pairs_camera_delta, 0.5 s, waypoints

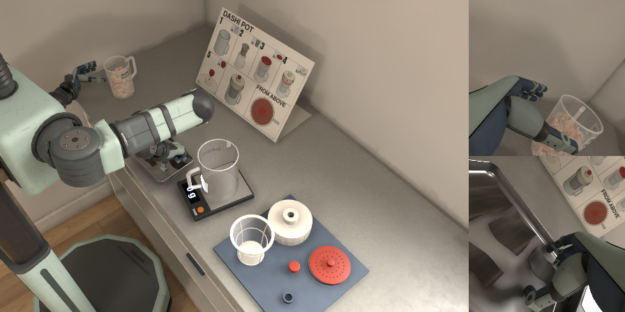R -194 21 1410, 1 62 78, 69 -57 44, 43, tips 12 2 99, 13 79 103, 5 36 63, -8 34 56. L -476 -295 1510, 84 -28 47, 52 66 -53, 81, tips 12 11 103, 18 -89 104, 3 -90 106, -11 -90 102. Base. Camera 1130, 0 -62 -78

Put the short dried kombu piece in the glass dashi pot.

R: position x=-5 y=+10 z=+8 rotation rx=-0.8 ry=-0.4 rz=+0.1 grip=+1 thumb thumb_x=+0 thumb_y=-1 thumb_z=+0 index index_x=+0 index_y=-2 index_z=-2 middle middle_x=-1 middle_y=+0 middle_z=+0 ring ring_x=+0 ring_y=+0 ring_z=-2 | L: position x=-1 y=+1 z=-2 rotation rx=+0.3 ry=+0.1 rz=+0.0 thumb thumb_x=+0 thumb_y=+0 thumb_z=+0 index index_x=+0 index_y=+0 index_z=+0 middle middle_x=+0 middle_y=+0 middle_z=+0 | base forward=+0 left=+0 turn_left=+0.0
